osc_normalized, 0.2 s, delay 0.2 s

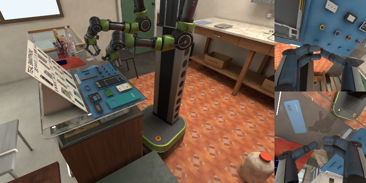R 361 -372 52, 0 0 -100, -36 93 0, 11, tips 0 -15 130, 12 14 130, -12 14 130. L 356 -111 39, -13 -16 -98, 5 -99 15, 0, tips 0 9 130, 12 -9 131, -12 -4 130. Base. Camera 862 657 501, -54 -60 -59, -73 69 -3

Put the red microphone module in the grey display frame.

[0.000, 0.000, 0.000, 0.000, 0.000, 0.000, 0.83, 0.000, 0.000, 0.000, 0.000, 0.000, 0.000, 0.000, 0.000, 0.000, 0.014, 0.057, -0.074, 0.000, 0.000, 0.000, 1.00, 0.000, 0.000, 0.000, 0.000, 0.000, 0.000, 0.000, 0.000, 0.000, 0.000, 0.000, 0.000]
